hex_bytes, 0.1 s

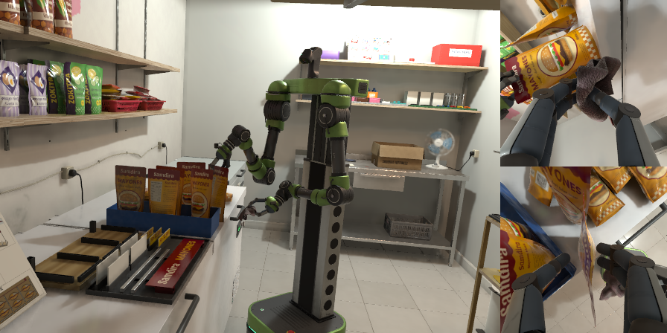R -147 380 1993, -29 92 26, 68 0 74, 39, tips 0 -29 145, 12 27 147, -12 27 146. L 37 561 1994, -95 14 -26, 25 86 -45, 0, tips 0 11 145, 12 -7 147, -12 -5 147. Base. Camera 1477, 1 17 99, 100 -6 0

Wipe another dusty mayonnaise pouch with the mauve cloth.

7FC8098047FB83E80BB31800800800800800800800800800800800800800800800FFF800800800800800800800800800800800800
